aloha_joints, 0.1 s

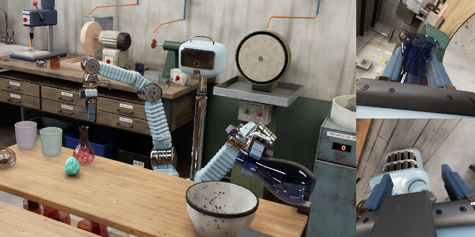R joints -61 15 -50 65 -9 109 8, 424 -202 936, 0 0 -100, 0 -100 0, 94. L joints -1 -25 -53 69 6 21 69, 159 807 1094, 58 82 0, 23 -17 -96, 45. Torso joints 249. Camera 703 1730 1530, -33 -90 -30, -94 32 6
[-0.018, -0.437, -0.927, 1.199, 0.108, 0.360, 1.202, 0.48, -1.059, 0.253, -0.881, 1.143, -0.156, 1.899, 0.144, 1.00, 0.249]

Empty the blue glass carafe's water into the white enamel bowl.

[-0.051, -0.445, -0.994, 1.200, 0.091, 0.326, 1.161, 0.38, -1.060, 0.252, -0.881, 1.145, -0.157, 1.898, 0.144, 1.00, 0.249]
